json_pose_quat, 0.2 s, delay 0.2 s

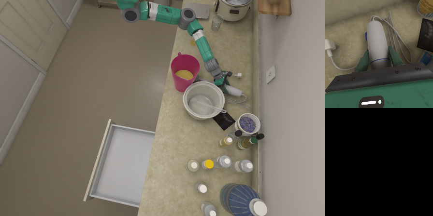R 694 -276 942, 66 -29 -69, -24 -95 17, 53. Base. Camera 394 -890 2014, -10 35 -93, 98 18 -4
{"arm": {"position": [0.694, -0.276, 0.942], "rotation": [0.128, 0.915, -0.080, 0.374], "gripper": 0.053}, "base": [0.000, 0.000, 0.000]}

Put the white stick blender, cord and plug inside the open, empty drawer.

{"arm": {"position": [0.694, -0.274, 0.950], "rotation": [0.128, 0.915, -0.079, 0.373], "gripper": 0.043}}
